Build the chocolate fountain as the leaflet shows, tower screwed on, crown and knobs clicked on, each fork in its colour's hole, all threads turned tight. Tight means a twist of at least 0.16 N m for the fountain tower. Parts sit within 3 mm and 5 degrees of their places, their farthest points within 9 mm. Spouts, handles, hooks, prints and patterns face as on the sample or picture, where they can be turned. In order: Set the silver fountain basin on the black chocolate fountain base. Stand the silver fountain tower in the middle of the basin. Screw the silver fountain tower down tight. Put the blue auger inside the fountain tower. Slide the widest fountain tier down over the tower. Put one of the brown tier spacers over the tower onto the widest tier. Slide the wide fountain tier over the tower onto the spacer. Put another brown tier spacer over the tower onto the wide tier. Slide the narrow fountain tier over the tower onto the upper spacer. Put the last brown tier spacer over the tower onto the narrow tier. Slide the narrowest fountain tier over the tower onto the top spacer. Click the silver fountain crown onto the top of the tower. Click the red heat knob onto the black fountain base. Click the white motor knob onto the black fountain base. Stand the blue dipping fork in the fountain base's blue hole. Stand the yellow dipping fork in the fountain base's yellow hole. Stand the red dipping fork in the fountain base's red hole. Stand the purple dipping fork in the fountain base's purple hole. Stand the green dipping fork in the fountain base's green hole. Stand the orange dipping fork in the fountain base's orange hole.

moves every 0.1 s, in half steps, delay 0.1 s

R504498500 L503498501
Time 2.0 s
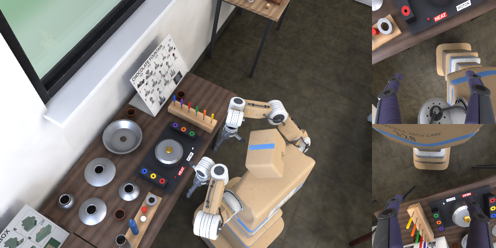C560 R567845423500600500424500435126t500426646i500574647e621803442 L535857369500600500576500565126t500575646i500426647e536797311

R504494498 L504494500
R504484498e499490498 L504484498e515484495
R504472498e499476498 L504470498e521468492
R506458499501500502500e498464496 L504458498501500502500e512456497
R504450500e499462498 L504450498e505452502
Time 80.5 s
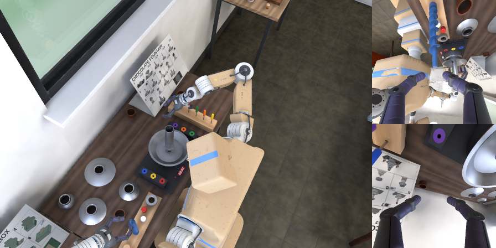C560 R489859477436577505493500400053t500464646i500535646e585796492 L454837320556560557428501569034t500526646i500475647e462796249

L514530515t500494500i500505500
L514528515t500495500i500505500
L510520511t500495500i500505500
L508512507t500495500i500505500
Lt500495500i500505500
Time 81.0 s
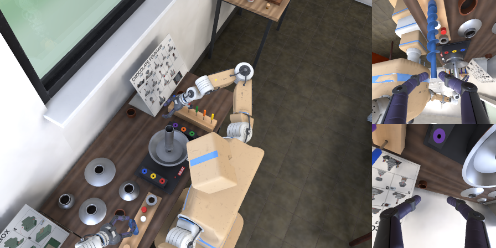C560 R489859477436577505493500400053t500464646i500535646e585796492 L457844324556560557428501570019t500517646i500482647e462801247

L503500501t500495500i500505500
Lt500495500i500505500
Lt500498499i500502499
Lt500496498i500507497
Lt500493496i500512494
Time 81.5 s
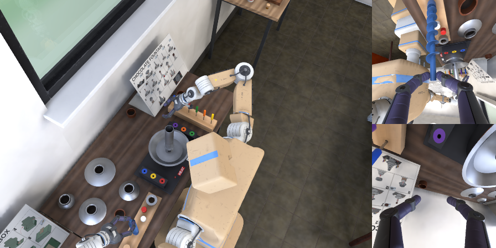C560 R489859477436577505493500400053t500464646i500535646e585796492 L457845325556560557428501569010t500512646i500486647e462802247

Lt500491496i500513494
Li500513495
hold
hold
L504494498
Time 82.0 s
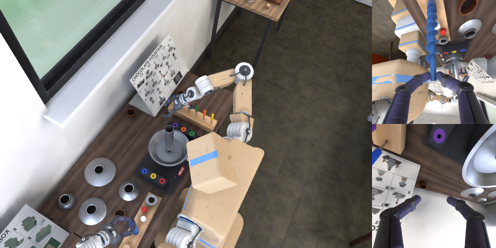C560 R489859477436577505493500400053t500464646i500535646e585796492 L457845325556561557428501569008t500511646i500487646e462802247

L504490498
L503484501
L503476501
L504462503
L506448508
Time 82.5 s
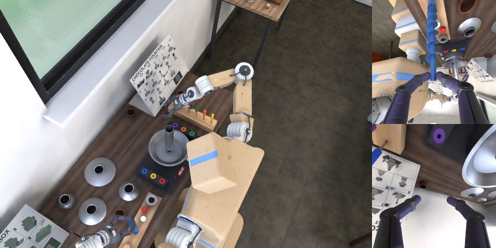C560 R489859477436577505493500400053t500464646i500535646e585796492 L457843325555561557428501569008t500511646i500487646e462801247

L510438520500498500500
L514430533
L521426548502496499500
L525428561502494499500e495478513
L529430575502494499500e492474520
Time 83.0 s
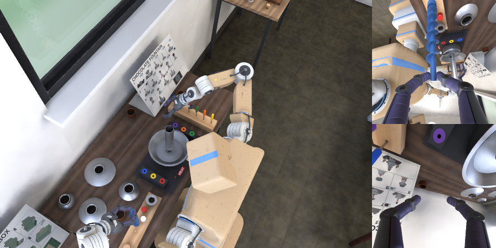C560 R489859477436577505493500400053t500464646i500535646e585796492 L460826333554561558426501568008t500511646i500487646e462796249

L534432584502494499500
L535436587502492499500
L533438588502492499500
L534438590502492499500
L534438590504492498500
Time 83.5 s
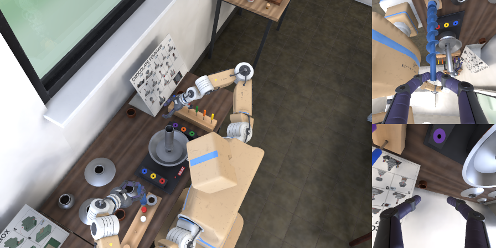C560 R489859477436577505492500400053t500464646i500535646e585796492 L468809355551561561423501564008t500511646i500487646e458788258

L533440588504494498500
L534438590502494499500
L534438590502492499500e496450575
L534438590503492501500e505450575
L533440586503492501500e509454580
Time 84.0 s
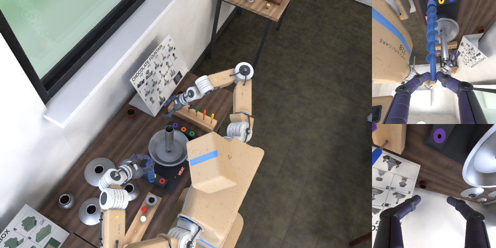C560 R489859477436577505492500400053t500464646i500535646e585796492 L476796376548561563420501560008t500511646i500487646e455776276

L533440588502494499500e514456584
L533438588502492499500
L533440586503492501500
L534442586503494501500
L534444584502494499500
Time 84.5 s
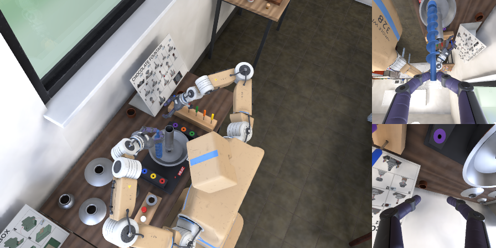C560 R489859477436577505492500400053t500464646i500535646e585796492 L484780400544561566416501555008t500511646i500487646e461764298

L534450586502492499500
L533458582503492501500
L527470571503494501500
L523478562502496499500
L518488547504496498500
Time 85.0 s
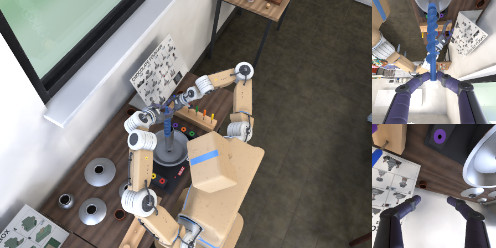C560 R490859477436577505492500400053t500464646i500535646e585796492 L493769423540561568414501550008t500511646i500487646e475757321

L514494533
L509496518
L506498508500498500500
L503498501
hold
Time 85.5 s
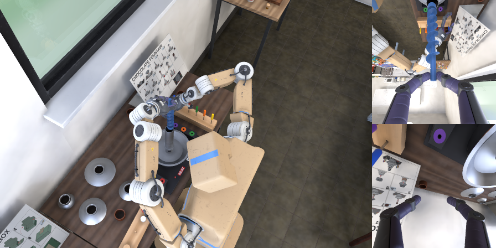C560 R489859477436577505493500400053t500464646i500535646e585796491 L496768431539561569413501549008t500511646i500487646e480758329

hold
hold
hold
hold
hold
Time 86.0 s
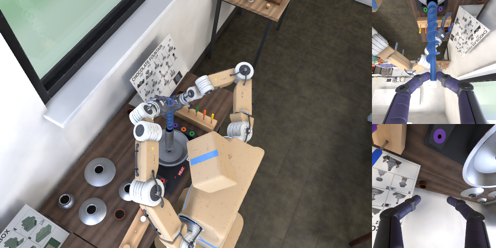C560 R489859477436577505493500400053t500464646i500535646e585796492 L496768431539561569413501549008t500511646i500487646e480758329

L500498491
hold
hold
hold
hold
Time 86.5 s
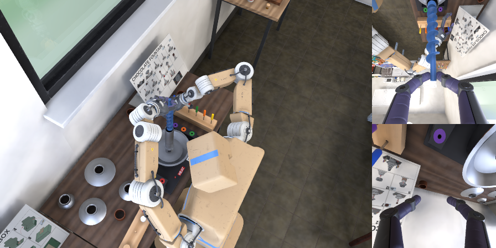C560 R489859477436577505493500400053t500464646i500535646e585796492 L496768430539561569413501549008t500511646i500487646e480758329

hold
hold
hold
hold
hold
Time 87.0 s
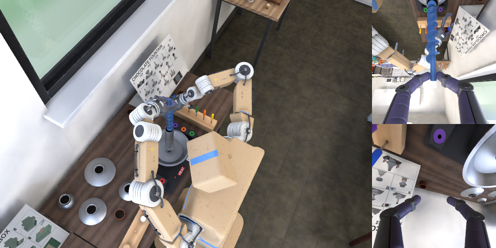C560 R490859477436577505493500400053t500464646i500535646e585796492 L496768430539561569413501549008t500511646i500487646e480758329

hold
L501498497
L502498499
hold
L502498499
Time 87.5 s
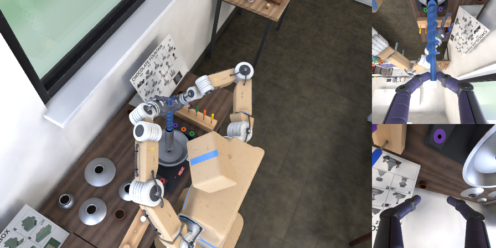C560 R489859477436577505493500400053t500464646i500535646e585796492 L496768431539561569413501549008t500511646i500487646e480758329

L502500499
hold
L503500496
L503500496
L503502496
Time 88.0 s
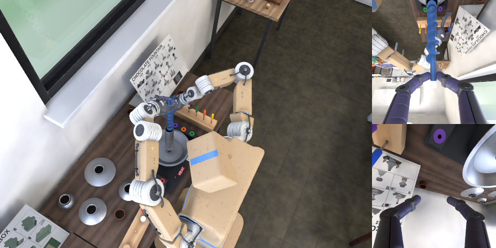C560 R489859477436577505493500400053t500464646i500535646e585796492 L496769431539561569413501549008t500511646i500487646e480758330

L502506495
L500508496
L500508496
L500508496
L503496496
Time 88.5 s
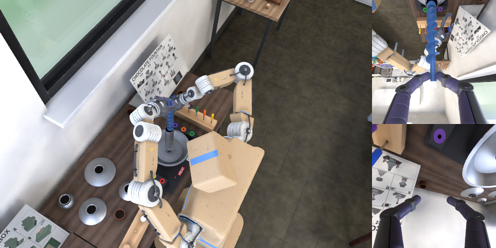C560 R490859477436577505493500400053t500464646i500535646e585796492 L496770431539560570413501549007t500511646i500487646e479758329

hold
hold
L500498496
hold
hold
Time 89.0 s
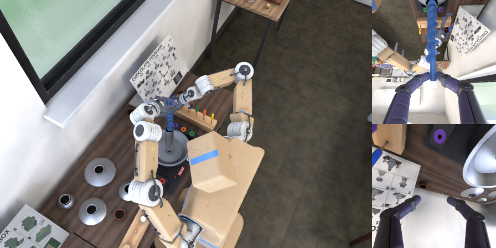C560 R490859477436577505493500400053t500464646i500535646e585796492 L496770431539561569413501549008t500511646i500487646e479758329

L502496495
L503494496
L503490496
L502488495
L502488495
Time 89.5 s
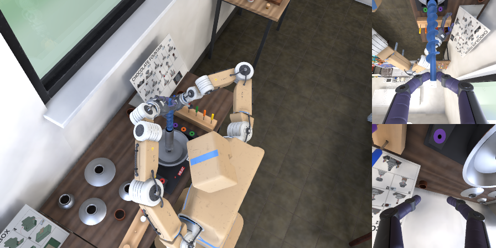C560 R490859477436577505493500400053t500464646i500535646e585796492 L496769431539561569413501549008t500511646i500487646e480758330

hold
L501494497
hold
hold
hold
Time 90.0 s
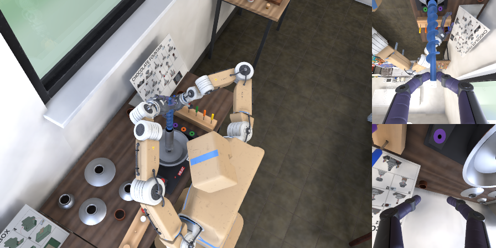C560 R489859477436577505493500400053t500464646i500535646e585796492 L496768431539561569413501549008t500511646i500487646e481758330

hold
hold
L502498495
hold
hold
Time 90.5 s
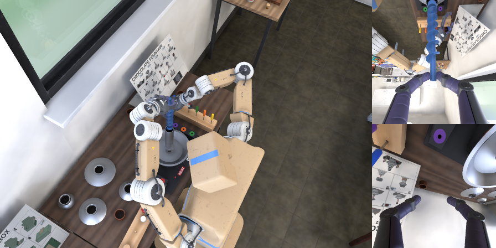C560 R489859477436577505493500400053t500464646i500535646e585796492 L496768431539561569413501549008t500511646i500487646e481758330

hold
hold
hold
L502498495
L501500493
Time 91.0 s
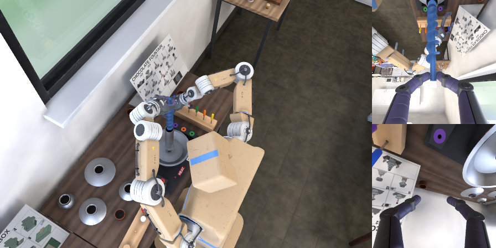C560 R489859477436577505493500400053t500464646i500535646e585796492 L496768431539561569413501549008t500511646i500487646e481758330

hold
hold
L502500495
hold
L502500495
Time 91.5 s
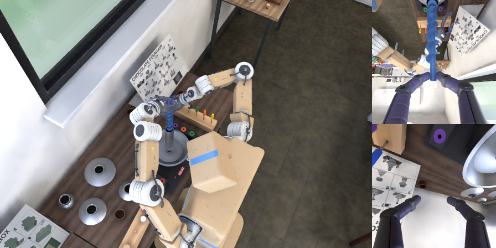C560 R490859477436577505493500400053t500464646i500535646e585796492 L496768431539561569413501549008t500511646i500487646e480758329

L500502496
L500504496
L500506496
L502508495
L502508495
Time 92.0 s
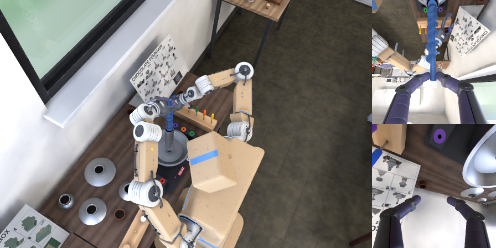C560 R489859477436577505493500400053t500464646i500535646e585796492 L496770431539561569413501549008t500511646i500487646e479758329

L502506495
L500504496
hold
L503500496
hold
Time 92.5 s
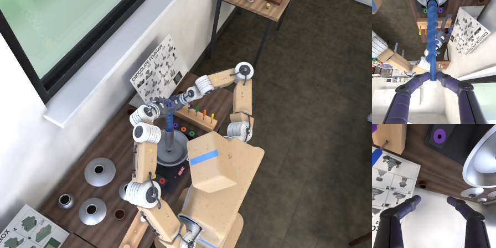C560 R489859477436577505493500400053t500464646i500535646e585796492 L496772431539561569413501549008t500511646i500487646e478759328

hold
hold
L500506496
L499514494
L499524494502500499500
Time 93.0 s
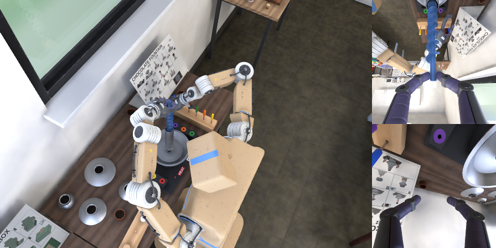C560 R490859477436577505493500400053t500464646i500535646e585796492 L496773431539561569413501549008t500511646i500487646e477759328

L499534494
L499546494
L499556494502500499500
L499566494
L499570494502500499500
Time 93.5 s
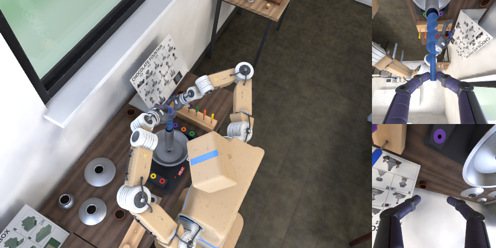C560 R490859477436577505493500400053t500464646i500535646e585796492 L496785430539559570413501549008t500511646i500487646e469763325

L499570494
L501572493502500499500
L501572493
L500574496e474530501
L501572497
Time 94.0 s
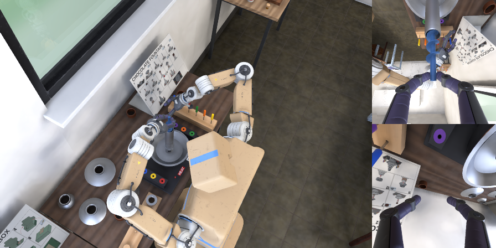C560 R490859477436577505493500400053t500464646i500535646e585796492 L495802430540558571413501548008t500511646i500487646e459772323

L501570497
L500562496
L500552496
L500540496
L501530497
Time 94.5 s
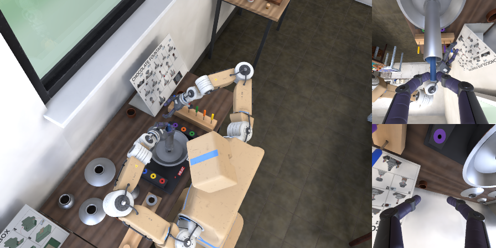C560 R489859477436577505493500400053t500464646i500535646e585796492 L495821430540558571413501549008t500511646i500487646e454779324

L501522497
L500516496
L500506496
hold
hold
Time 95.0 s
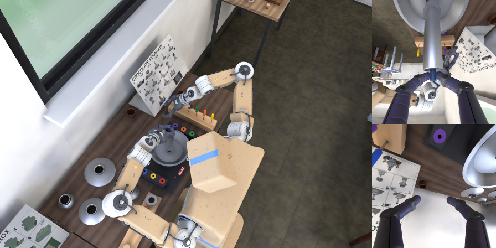C560 R490859477436577505493500400053t500464646i500535646e585796492 L495826430540558571413501549008t500511646i500487646e452782325

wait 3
Lt500494498i500510496
Lt500498499i500504499
Lt500501500i500499500
Lt500503500i500497500
Lt500505500i500495500
Lt500518500i500483500
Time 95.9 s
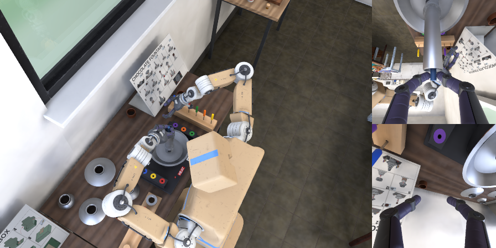C560 R489859477436577505493500400053t500464646i500535646e585796492 L495826430540559571413501549012t500513646i500485647e452782325

L503498496t500527500i500473500
Lt500527500i500473500
hold
hold
hold
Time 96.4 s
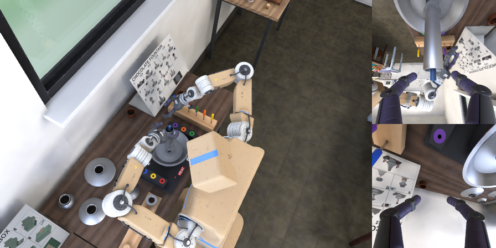C560 R489859477436577505493500400053t500464646i500535646e585796492 L495826430540559571413501549074t500545646i500455647e452782325

Li500499500
L500496496
L496484491
L488474484500498500500
L463482469498490501500
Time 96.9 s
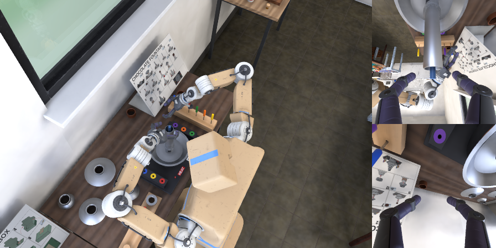C560 R489859477436577505493500400053t500464646i500535646e585796492 L494824429540558571412501548076t500546646i500454647e452782324

L437498457496482502500
L419528457496478502500e481508451
L416554465496478500500e479522461
L415570470496478500500
L416572469494478501500
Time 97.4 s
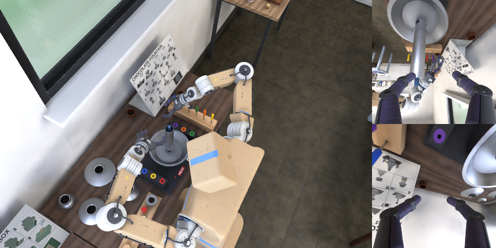C560 R489859477436577505493500400053t500464646i500535646e585796492 L478829421529560574406502535076t500546646i500454647e448783313

L416570467495478503500
L418568468496478502500
L418568468496478502500
L415570470496478502500
L417568471496478500500e489534485
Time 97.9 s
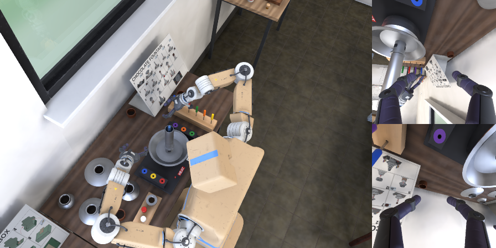C560 R489859477436577505493500400053t500464646i500535646e585796492 L454849413512564576401502515076t500547646i500454647e443793306

L415570470496478500500
L416568469495478503500
L416570467495478503500
L415568470496476502500
L417568471496478502500
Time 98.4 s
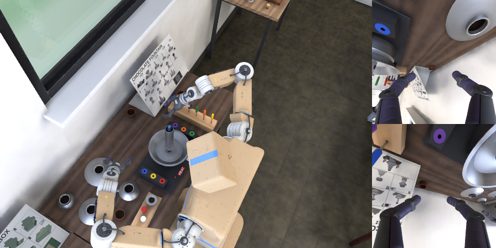C560 R489859477436577505493500400053t500464646i500535646e585796492 L431868406498567574400502495076t500547646i500454647e440803301

L417568471496478502500
L417568471496478502500
L427560473496480502500e498530514
L440548478496484502500e499528516
L459532484498488501500e500520513
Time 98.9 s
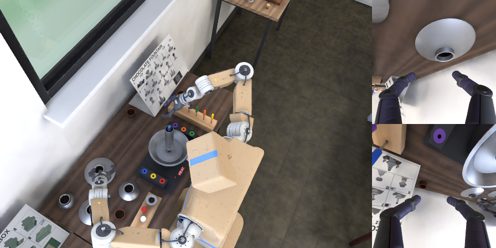C560 R489859477436577505493500400053t500464646i500535646e585796492 L410886400484570570403500477076t500547646i500454647e439813302

L475520490498492501500e501516511
L491506495
L498500496500498500500
hold
hold
